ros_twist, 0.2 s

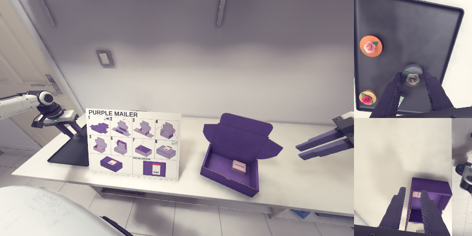R 591 -256 190, 0 44 -90, -100 1 1, 30. L 324 745 68, 13 11 -99, -61 79 0, 42. Base. Head 26 38. Camera 148 38 556, 71 35 -62, 44 -90 0

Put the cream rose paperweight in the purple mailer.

right_twist: {linear: {x: 0.000, y: 0.000, z: 0.000}, angular: {x: 0.00, y: 0.00, z: 0.00}}
right_gripper: {position: 0.030}
left_twist: {linear: {x: -0.080, y: -0.137, z: 0.161}, angular: {x: -0.07, y: 0.05, z: -0.09}}
left_gripper: {position: 0.032}
cmd_vel: {linear: {x: 0.000, y: 0.000}, angular: {z: 0.00}}
head: {pan: 0.00, tilt: 0.00}
